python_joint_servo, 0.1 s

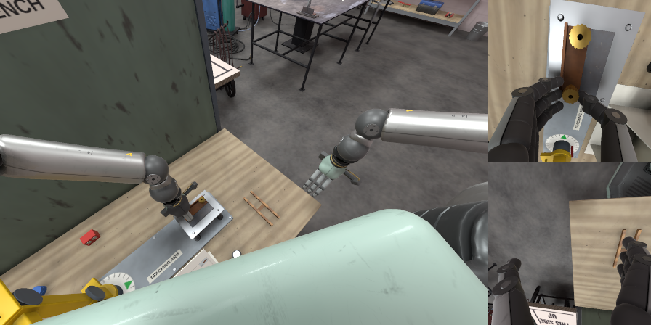R joints 101 84 -126 126 -64 -22 8, 375 -421 216, 15 -8 -99, -48 87 -14, 126, tips 0 -86 138, 23 85 140, 0 85 140, -23 84 140. L joints 92 24 -131 112 -52 -15 -154, 409 140 138, 3 2 -100, -84 -54 -4, 21, tips 0 20 146, 23 -18 147, 0 -19 148, -23 -16 147. Torso joints 932. Base. Camera 123 -22 835, 54 -16 -83, -28 -96 0
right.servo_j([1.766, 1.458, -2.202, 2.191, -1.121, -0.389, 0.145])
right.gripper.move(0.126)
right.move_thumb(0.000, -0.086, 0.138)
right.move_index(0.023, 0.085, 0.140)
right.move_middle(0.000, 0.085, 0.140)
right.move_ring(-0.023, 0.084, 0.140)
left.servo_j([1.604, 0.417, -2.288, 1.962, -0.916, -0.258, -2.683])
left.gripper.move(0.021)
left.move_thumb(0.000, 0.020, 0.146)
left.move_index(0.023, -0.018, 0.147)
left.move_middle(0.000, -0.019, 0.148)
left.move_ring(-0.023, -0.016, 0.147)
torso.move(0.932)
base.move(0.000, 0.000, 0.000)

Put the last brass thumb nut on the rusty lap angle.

right.servo_j([1.766, 1.459, -2.202, 2.191, -1.121, -0.389, 0.145])
right.move_thumb(0.000, -0.087, 0.138)
right.move_ring(-0.023, 0.085, 0.140)
left.servo_j([1.610, 0.433, -2.276, 1.937, -0.911, -0.187, -2.711])
left.gripper.move(0.017)
left.move_thumb(0.000, 0.019, 0.142)
left.move_index(0.023, -0.022, 0.145)
left.move_middle(0.000, -0.018, 0.144)
left.move_ring(-0.023, -0.025, 0.147)
